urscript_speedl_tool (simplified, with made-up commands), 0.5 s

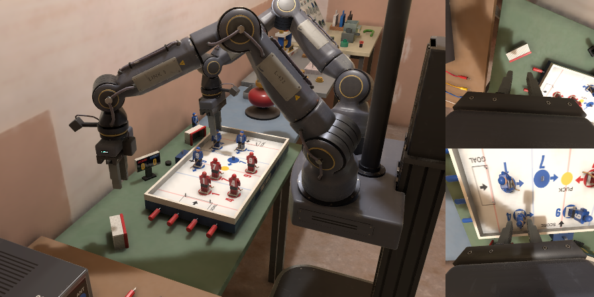R -22 640 1328, 10 99 -4, -41 0 -91, 30. L -248 563 890, 0 100 0, 19 0 98, 30. Base. Camera 746, 0 47 88, 100 0 0

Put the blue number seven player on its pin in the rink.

right: speedl(in_tool([-0.117, -0.130, -0.072, -0.21, -0.10, 1.06]), a=5)
right: rq_move(143)
left: speedl(in_tool([0.000, 0.000, 0.000, 0.00, 0.00, 0.00]), a=5)
left: rq_move(185)
set_base([0.000, 0.000, 0.000])
